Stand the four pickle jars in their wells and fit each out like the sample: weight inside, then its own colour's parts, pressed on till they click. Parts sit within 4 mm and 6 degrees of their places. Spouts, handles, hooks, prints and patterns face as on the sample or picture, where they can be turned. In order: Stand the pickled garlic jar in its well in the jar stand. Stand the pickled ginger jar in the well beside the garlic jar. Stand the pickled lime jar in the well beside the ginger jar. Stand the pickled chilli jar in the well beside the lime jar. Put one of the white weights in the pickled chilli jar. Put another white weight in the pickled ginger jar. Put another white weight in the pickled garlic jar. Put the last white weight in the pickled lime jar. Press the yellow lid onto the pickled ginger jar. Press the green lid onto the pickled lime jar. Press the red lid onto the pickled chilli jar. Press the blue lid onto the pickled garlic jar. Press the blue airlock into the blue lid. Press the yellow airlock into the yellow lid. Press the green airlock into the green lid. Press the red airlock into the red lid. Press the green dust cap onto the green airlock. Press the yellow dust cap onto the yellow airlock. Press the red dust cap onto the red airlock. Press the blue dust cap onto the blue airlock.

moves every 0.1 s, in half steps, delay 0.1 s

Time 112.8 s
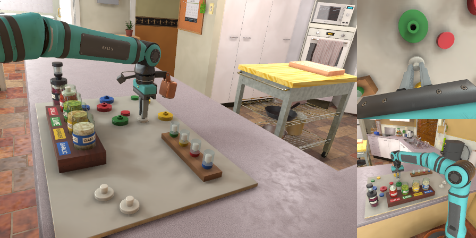C523 R475598480500600500452500588016

R450404442
R434406422
R423416410
R417426404
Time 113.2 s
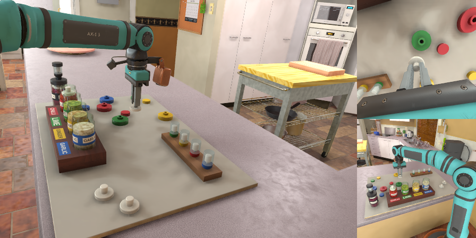C523 R467583471500600500452500588016

R415434401
R413434399
R413436399
R413436399
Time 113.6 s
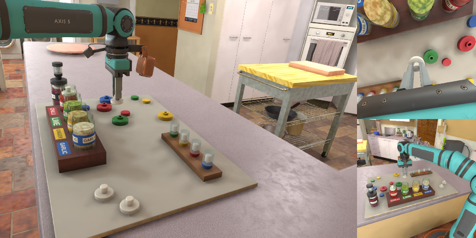C523 R454572455500600500452500588016

R413438399
R415446401
R420458405
R433488420
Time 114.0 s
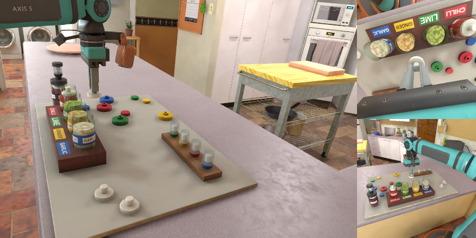C523 R440563439500600500452500588016

R450510442
R470520467
hold
hold
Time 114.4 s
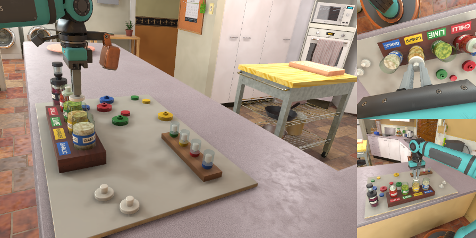C523 R432564430500600500452500588016

hold
R499498498
hold
R499502498
R499512498
R500522500
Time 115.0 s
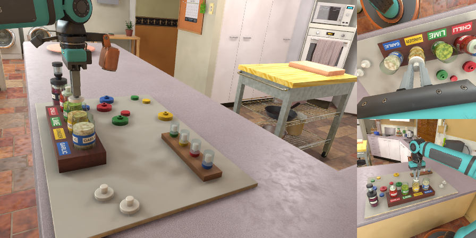C523 R432564430500600500452500588016

R500530500
R498536501
R497540499
R496538498
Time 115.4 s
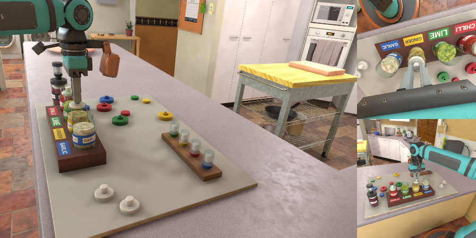C523 R432570430500600500452500588016

R499530498
R499516498
hold
hold
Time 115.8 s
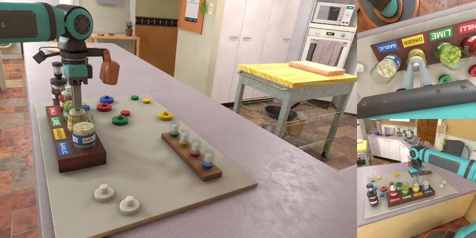C523 R432575430500600500452500588016

hold
R499498498500500500510
R499498498500500500505
hold
hold
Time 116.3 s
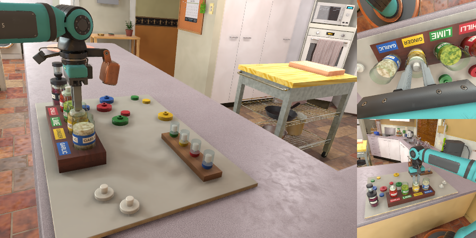C523 R432575430500600500452500588020

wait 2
R497484499
R497456499
R506434488
R522428468
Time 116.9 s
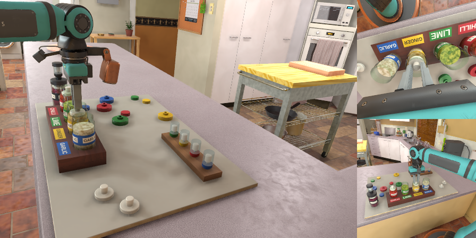C523 R432573430500600500452500588021

R541446440500500500518
R560472415
R572498397
R581516388
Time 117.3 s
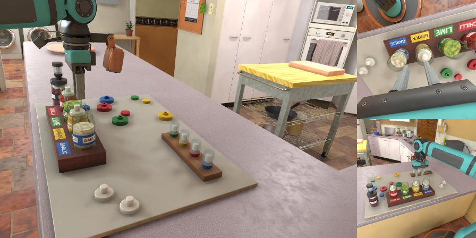C523 R437563423500600500452500588039

R581526385
R583532384
R583532384
R583534384
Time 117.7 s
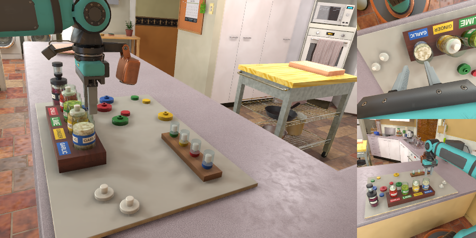C523 R451567405499600501452499588039

R582532387
R582534387
R582538387
R581544388
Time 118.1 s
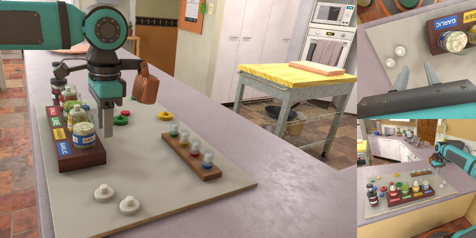C523 R464572387499600501452499588039

R574558396
R567578407
R552590428
R532590451
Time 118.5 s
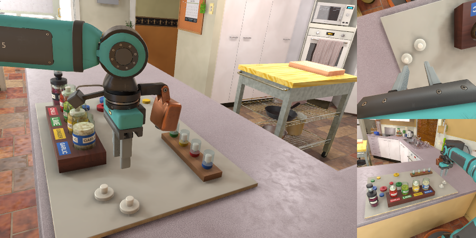C523 R477581370499600501452499588039

R516570474
R505542489
hold
hold
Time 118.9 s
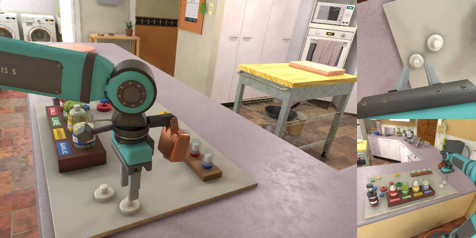C523 R481594363500600500452500588039

hold
hold
R498512501
R498524501
R498530501
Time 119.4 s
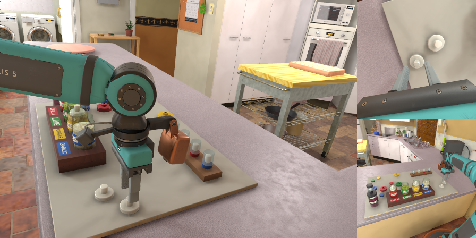C523 R482594363500600500452500588039

R498522501
R498512501
hold
hold
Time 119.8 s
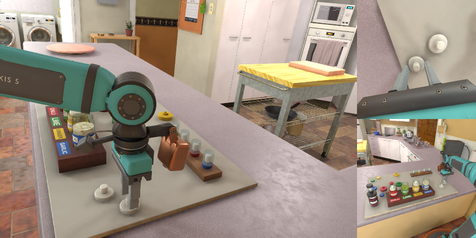C523 R482599364500600500452500588039

R497498499500500500462
hold
hold
hold
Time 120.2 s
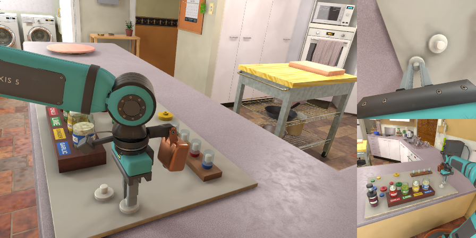C523 R482599364500600500452500588016

R497494499
R495472503
R490446510
R474420530
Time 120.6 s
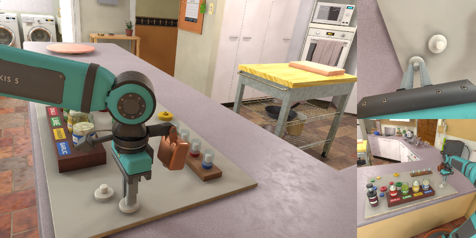C523 R481597364500600500452500588016

R456410550
R440410568
R429416581
R424424587
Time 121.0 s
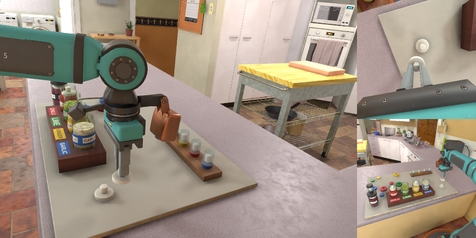C523 R475583372500600499452501588016

R422430591
R421434593
R421436593
R419436595
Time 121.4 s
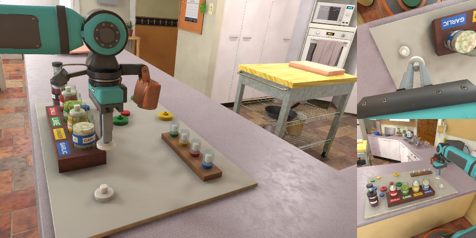C523 R462572387500600499452501588016

R418440593
R420448592
R424460587
R438486572
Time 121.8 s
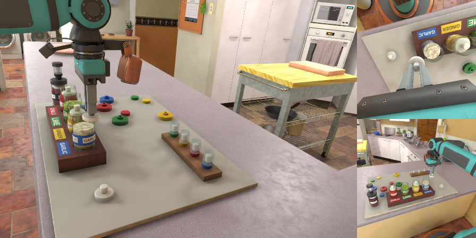C523 R450563402500600499452501588016

R454510553
R472520529
hold
hold
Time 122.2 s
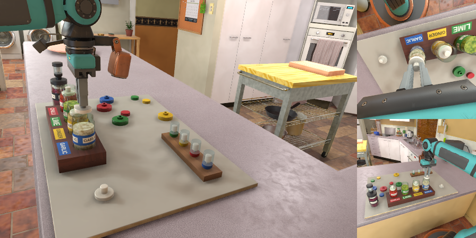C523 R443564410500600499452500588016

hold
hold
R500508500
R500518500
R499530498
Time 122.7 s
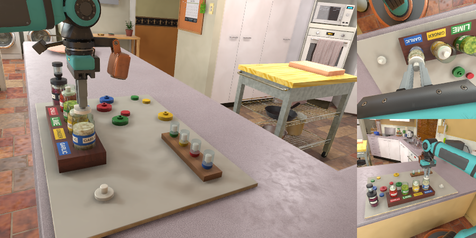C523 R443565411500600500452500588016

R499536498
R499540498
R499540498
R499534498
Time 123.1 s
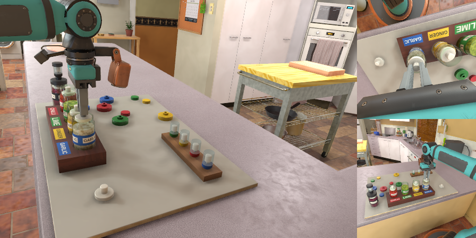C523 R443571411500600500452500588016

R497522499
hold
R497504499
hold
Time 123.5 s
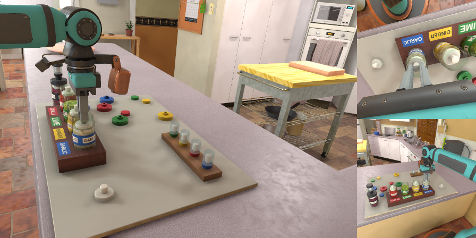C523 R443575411500600500452500588016

hold
R499500498502502499510
R499500498502502499505
hold
hold
